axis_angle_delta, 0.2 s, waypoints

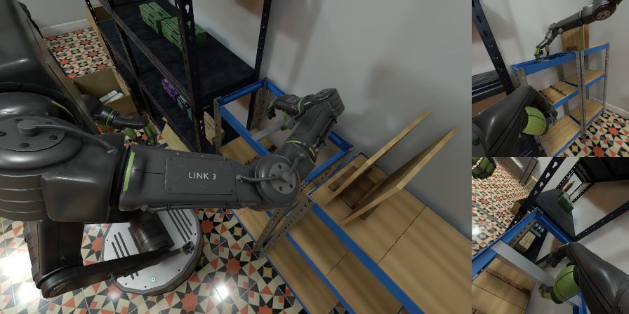R 589 -145 297, 9 15 -98, 2 99 15, 44, tips 15 17 124, 24 76 125, 6 76 125, -10 40 65, -21 39 60. L 195 62 224, 12 -57 -81, -89 30 -34, 0, tips 14 -42 123, 21 -51 125, 4 -49 125, -12 -51 122, -28 -53 110. Base. Camera 139 -453 828, 37 42 -83, 80 -60 5

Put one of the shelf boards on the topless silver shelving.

right position: -1.1 -0.3 2.2; gripper: 4.4; thumb: 0.0 0.0 0.0; index: 0.0 0.0 0.0; middle: 0.0 0.0 0.0; ring: 0.0 0.0 0.0; little: 0.1 0.0 0.0
left rotation: 0.30 -0.96 0.01 0.1; thumb: 0.0 -0.2 -0.1; index: -0.1 0.3 -0.1; middle: 0.0 0.1 0.0; ring: 0.0 -0.1 0.0
base: 0.0 0.0 0.0
